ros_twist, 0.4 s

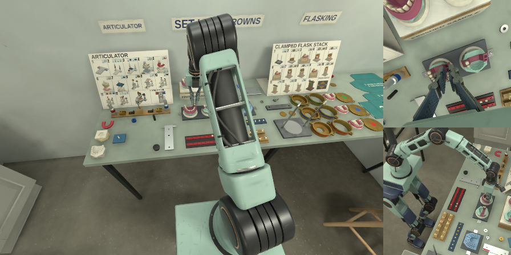R 636 39 84, 0 1 -100, -9 -100 -1, 10. Base. Camera -6 127 674, 61 -7 -79, -11 -99 0

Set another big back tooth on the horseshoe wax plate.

twist: {linear: {x: 0.004, y: 0.000, z: -0.013}, angular: {x: 0.00, y: 0.00, z: 0.00}}
gripper: {position: 0.009}
cmd_vel: {linear: {x: 0.000, y: 0.000}, angular: {z: 0.000}}
